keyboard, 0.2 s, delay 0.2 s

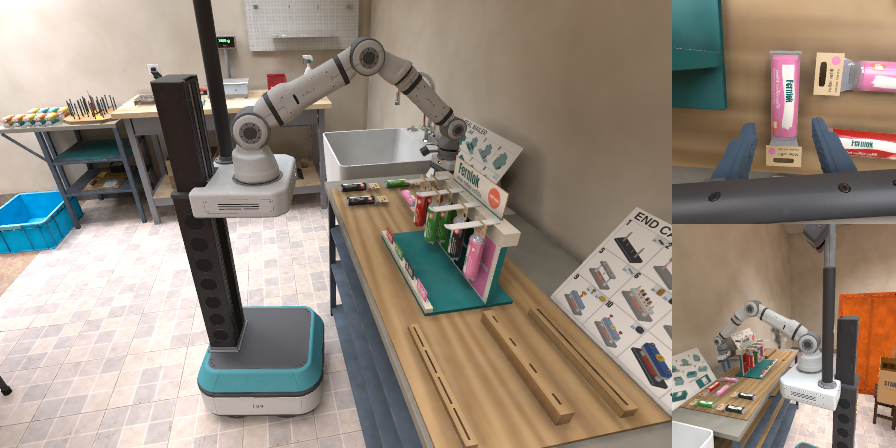R 365 562 1183, -8 99 -7, -30 4 95, 51. Base. Camera 1491, 0 51 86, 100 1 0

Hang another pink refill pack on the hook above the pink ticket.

> d4 f5 s1 e1 j1
